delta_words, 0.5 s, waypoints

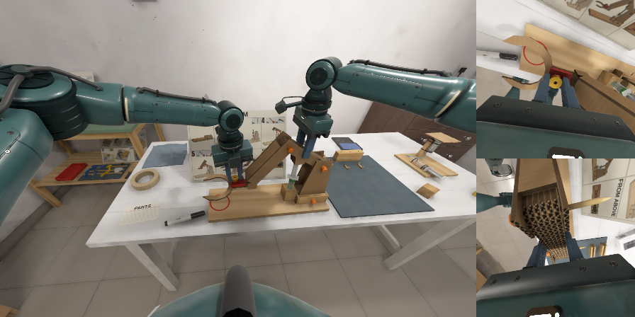R 196 277 396, 2 100 0, -15 0 99, 35. L -11 363 369, 6 100 2, 97 -7 22, 23. Base. Head 0 38. Camera 516, 0 62 79, 100 0 0

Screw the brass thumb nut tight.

R right 0 tipaway 0 close 35 L left 1 down 1 near 2 tipaway 5 cw 67 tipleft 1 close 23 B500500500
